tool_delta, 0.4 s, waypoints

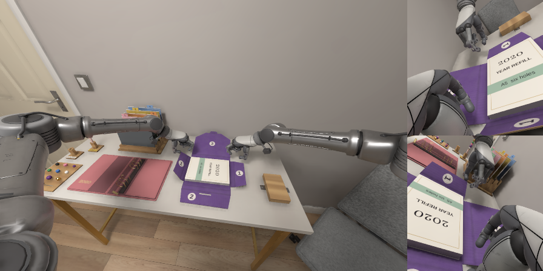R 167 501 516, -14 99 7, -88 -16 46, 21, tips 16 26 121, 17 80 124, 7 47 81, -11 43 72. L -105 501 553, 15 99 3, -97 15 -21, 22, tips 16 -25 122, 17 -79 123, 6 -47 80, -11 -44 72. Base. Camera 556, 0 58 81, 100 0 0

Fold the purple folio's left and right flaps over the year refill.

R500493500500500501504t499496501i500500500m500500499r500500500 L500500500500500500499t500499500i499500500m500500499r500500500 B500500500
